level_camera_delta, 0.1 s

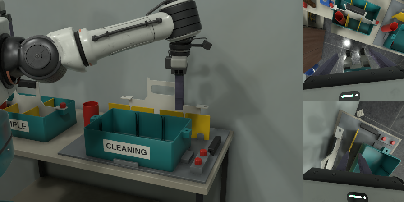R 86 404 1114, 0 100 0, -14 0 -99, 36. L -490 229 1051, 0 100 0, 100 0 7, 128. Base. Camera 1376, -1 33 94, 100 2 0

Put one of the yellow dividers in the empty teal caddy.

R513510511501521499500 L500500500 B500500500
